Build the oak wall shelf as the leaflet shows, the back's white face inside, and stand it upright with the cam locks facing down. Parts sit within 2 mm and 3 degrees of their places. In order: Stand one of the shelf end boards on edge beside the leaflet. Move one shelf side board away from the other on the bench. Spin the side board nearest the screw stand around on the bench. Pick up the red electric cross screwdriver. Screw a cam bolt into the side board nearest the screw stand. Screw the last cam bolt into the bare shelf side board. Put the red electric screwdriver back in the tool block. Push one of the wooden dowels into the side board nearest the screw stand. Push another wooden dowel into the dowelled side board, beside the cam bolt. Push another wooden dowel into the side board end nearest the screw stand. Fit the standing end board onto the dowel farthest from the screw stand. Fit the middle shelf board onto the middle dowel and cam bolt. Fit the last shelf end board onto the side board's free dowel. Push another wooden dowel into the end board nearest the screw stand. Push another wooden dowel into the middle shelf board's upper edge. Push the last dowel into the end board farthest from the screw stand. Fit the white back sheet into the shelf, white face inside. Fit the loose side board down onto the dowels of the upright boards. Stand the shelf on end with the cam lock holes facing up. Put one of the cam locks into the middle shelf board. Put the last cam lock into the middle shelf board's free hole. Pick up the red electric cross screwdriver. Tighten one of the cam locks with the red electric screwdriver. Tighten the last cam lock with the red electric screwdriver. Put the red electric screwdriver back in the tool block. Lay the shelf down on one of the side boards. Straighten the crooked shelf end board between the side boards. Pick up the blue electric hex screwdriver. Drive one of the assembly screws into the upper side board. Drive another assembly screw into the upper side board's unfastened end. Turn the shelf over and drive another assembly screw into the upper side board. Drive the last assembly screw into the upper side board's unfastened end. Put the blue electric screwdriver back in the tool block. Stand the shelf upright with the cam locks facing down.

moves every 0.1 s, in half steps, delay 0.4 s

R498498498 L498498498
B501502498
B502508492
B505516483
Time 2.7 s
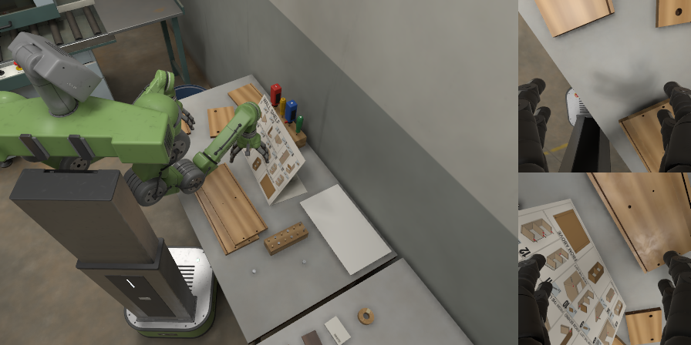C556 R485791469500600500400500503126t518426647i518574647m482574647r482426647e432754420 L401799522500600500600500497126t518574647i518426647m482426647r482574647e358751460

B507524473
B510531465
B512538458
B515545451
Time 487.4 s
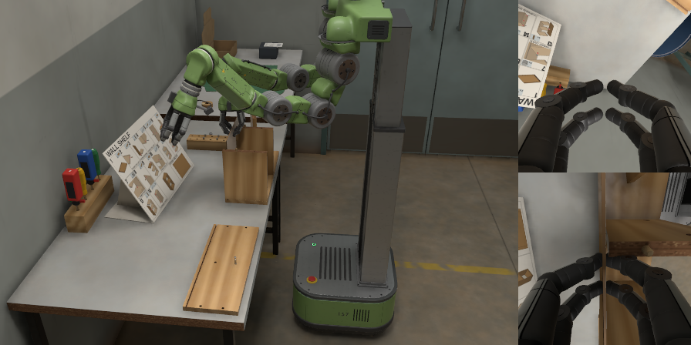C530 R473722705503600496599497490000t518494645i518506645m482505645r482494645e533685748 L432681609456587476528489405003t518510646i518490646m482491646r482509647e512676652

R504502505500496500500
R505502504502496499500
R505502504502496499500
R502502503500496500500i500453448m500454454
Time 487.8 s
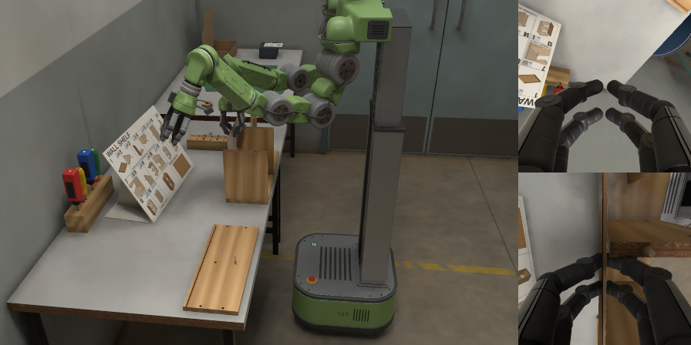C530 R474722705503600496600497491000t518494645i518506645m482505645r482493645e533685748 L432681609456587476528489405003t518510646i518490646m482491646r482509647e512676652

R502502503500498503500
R504500505501500504500
R504500505501502504500
R502500503502502506500
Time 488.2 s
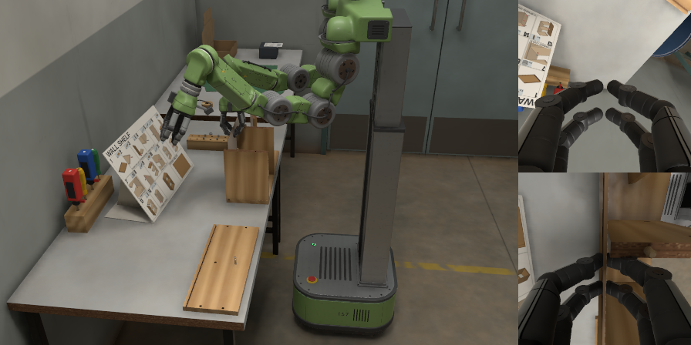C530 R474723705503600497600497493000t518494645i518506645m482505645r482493645e533685748 L432681609456587476528489405003t518510646i518490646m482491646r482509647e512676652

R502500503502502506500
R502500503
R501500502
R503502500501500502500
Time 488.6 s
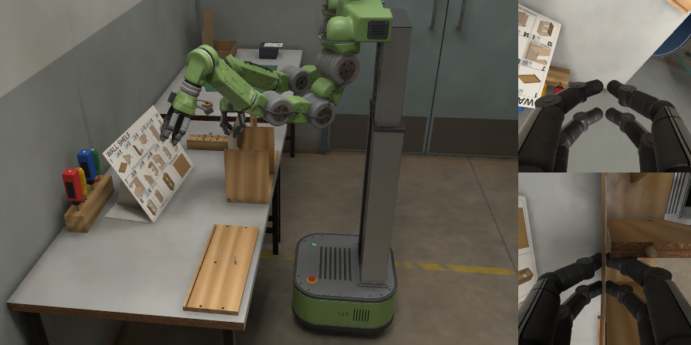C530 R474723705500600497600500491000t518494645i518506645m482505645r482493645e534687749 L432681609456587476528489405003t518510646i518490646m482491646r482509647e512676652

R502502499
R502502499
R503500498501500502500
R503500498503500500500
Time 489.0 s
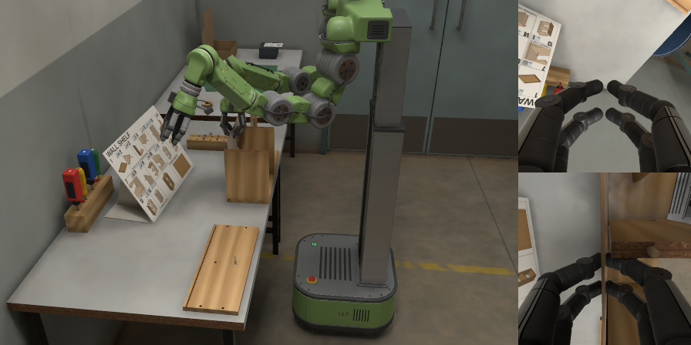C530 R473724705498600498599502490000t518494645i518506645m482505645r482493645e535688748 L432681609456587476528489405003t518510646i518490646m482491646r482509647e512676652

R503502498
R502502499
R502502499
R502500499501500502500
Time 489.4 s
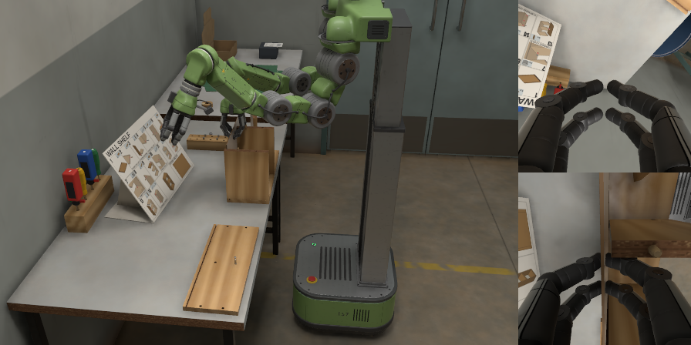C530 R474725705497600499599503490000t518494646i518506645m482505645r482493645e535689748 L432681610456587476528489405003t518510646i518490646m482491646r482509647e512676652

R503502498503500500500
R503502498
hold
hold
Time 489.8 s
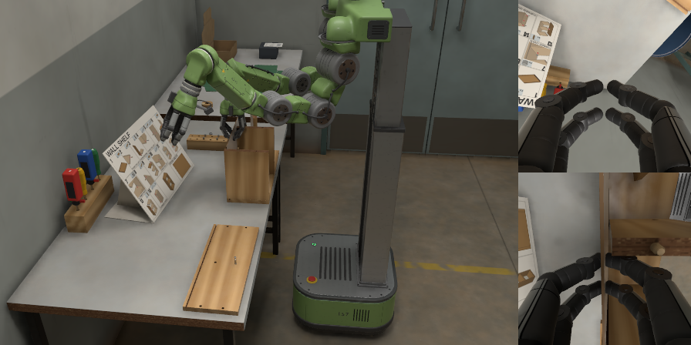C530 R473725704497600500599503490000t518494645i518506645m482505645r482493645e534689747 L432681609456587476528489405003t518510646i518490646m482491646r482509647e512676652

R506502501
R508500501500500503500
R508498501501500504500
R508498501501500504500i500453449r500545462e508496501 Le497502500
hold
